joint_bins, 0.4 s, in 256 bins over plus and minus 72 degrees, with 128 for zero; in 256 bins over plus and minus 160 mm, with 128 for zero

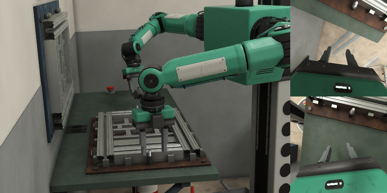R joints 97 85 -113 129 94 -66 -54, 390 -345 77, -3 29 -96, 100 9 0, 51. L joints 97 54 -108 82 -84 78 111, 655 415 112, 0 0 -100, -99 11 0, 50. Torso joints 615. Base. Camera 1105 1434 563, -37 -89 -26, -92 40 -4

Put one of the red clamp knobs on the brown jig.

135 159 125 124 139 112 83 117 128 128 128 128 128 128 128 116 126 128 128 128
